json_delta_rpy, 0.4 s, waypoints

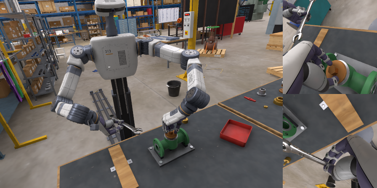R 502 -51 1028, -40 90 -18, 6 -17 -98, 0, tips 14 39 124, 23 53 125, 6 54 124, -10 43 56, -22 42 51. L 595 173 988, 0 0 -100, 42 91 0, 15, tips 15 -25 124, 15 -68 126, 7 -43 74, -10 -41 66, -22 -39 60. Base. Camera 1121 -59 1492, -87 17 -45, 24 97 -9

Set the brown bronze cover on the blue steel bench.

{"right": {"position": {"x": -0.2, "y": 0.4, "z": 0.8}, "rotation": {"roll": 0.0, "pitch": -0.1, "yaw": 0.0}, "thumb": {"thumb_x": 8.8, "thumb_y": 43.7, "thumb_z": -28.8}, "index": {"index_x": -6.2, "index_y": -25.2, "index_z": -15.0}, "middle": {"middle_x": -1.3, "middle_y": -20.8, "middle_z": -12.8}, "ring": {"ring_x": -0.2, "ring_y": -0.2, "ring_z": -0.1}, "little": {"little_x": 0.7, "little_y": 0.0, "little_z": 0.7}}, "left": {"position": {"x": -0.3, "y": 0.5, "z": -1.0}, "rotation": {"roll": -0.1, "pitch": 0.0, "yaw": 0.4}, "grip": 0.08, "thumb": {"thumb_x": 0.0, "thumb_y": -5.0, "thumb_z": 0.0}, "index": {"index_x": 0.0, "index_y": 6.0, "index_z": 0.0}, "middle": {"middle_x": -0.1, "middle_y": 0.0, "middle_z": 0.1}, "ring": {"ring_x": 0.0, "ring_y": -0.1, "ring_z": 0.1}, "little": {"little_x": 0.3, "little_y": 0.1, "little_z": 0.0}}, "base": {"forward": -0.2, "left": 0.0, "turn_left": 0.0}}
